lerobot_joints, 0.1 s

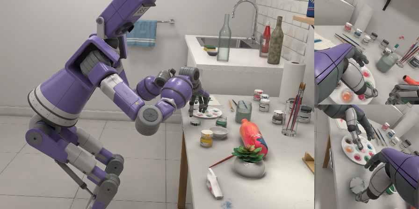R joints 85 31 -43 112 57 -84 7, 527 -42 59, 0 0 -100, 64 77 -1, 69, tips 15 5 125, 23 89 126, 6 89 125, -10 40 66. L joints 45 20 -22 130 -1 -66 97, 560 80 79, 57 -68 -47, -77 -64 0, 69, tips 15 -5 125, 23 -89 126, 6 -89 125, -10 -40 66. Torso joints 271. Camera 353 -1591 612, -1 95 -32, 100 2 4
{"right_j1.pos": 84.6, "right_j2.pos": 30.7, "right_j3.pos": -42.9, "right_j4.pos": 111.7, "right_j5.pos": 56.8, "right_j6.pos": -84.1, "right_j7.pos": 7.1, "right_grip.pos": 72, "right_thumb_x.pos": 15.0, "right_thumb_y.pos": 4.7, "right_thumb_z.pos": 124.7, "right_index_x.pos": 23.4, "right_index_y.pos": 88.7, "right_index_z.pos": 125.6, "right_middle_x.pos": 6.0, "right_middle_y.pos": 89.5, "right_middle_z.pos": 125.3, "right_ring_x.pos": -10.0, "right_ring_y.pos": 40.1, "right_ring_z.pos": 66.0, "left_j1.pos": 44.9, "left_j2.pos": 20.1, "left_j3.pos": -21.7, "left_j4.pos": 130.4, "left_j5.pos": -0.8, "left_j6.pos": -65.9, "left_j7.pos": 96.6, "left_grip.pos": 72, "left_thumb_x.pos": 15.0, "left_thumb_y.pos": -4.6, "left_thumb_z.pos": 124.7, "left_index_x.pos": 23.4, "left_index_y.pos": -88.7, "left_index_z.pos": 125.6, "left_middle_x.pos": 6.1, "left_middle_y.pos": -89.3, "left_middle_z.pos": 125.3, "left_ring_x.pos": -10.1, "left_ring_y.pos": -40.3, "left_ring_z.pos": 65.9, "t1.pos": 271.1}

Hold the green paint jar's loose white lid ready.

{"right_j1.pos": 84.1, "right_j2.pos": 30.8, "right_j3.pos": -43.1, "right_j4.pos": 111.5, "right_j5.pos": 56.4, "right_j6.pos": -83.6, "right_j7.pos": 6.8, "right_grip.pos": 73, "right_thumb_x.pos": 15.1, "right_thumb_y.pos": 4.4, "right_thumb_z.pos": 124.8, "right_index_x.pos": 23.4, "right_index_y.pos": 88.9, "right_index_z.pos": 125.6, "right_middle_x.pos": 6.0, "right_middle_y.pos": 89.7, "right_middle_z.pos": 125.4, "right_ring_x.pos": -10.1, "right_ring_y.pos": 40.2, "right_ring_z.pos": 65.6, "left_j1.pos": 45.0, "left_j2.pos": 20.1, "left_j3.pos": -21.6, "left_j4.pos": 130.5, "left_j5.pos": -0.7, "left_j6.pos": -66.0, "left_j7.pos": 96.6, "left_grip.pos": 73, "left_thumb_x.pos": 15.2, "left_thumb_y.pos": -4.4, "left_thumb_z.pos": 124.8, "left_index_x.pos": 23.3, "left_index_y.pos": -88.9, "left_index_z.pos": 125.6, "left_middle_x.pos": 6.1, "left_middle_y.pos": -89.7, "left_middle_z.pos": 125.3, "left_ring_x.pos": -10.1, "left_ring_y.pos": -40.3, "left_ring_z.pos": 65.3, "t1.pos": 271.1}
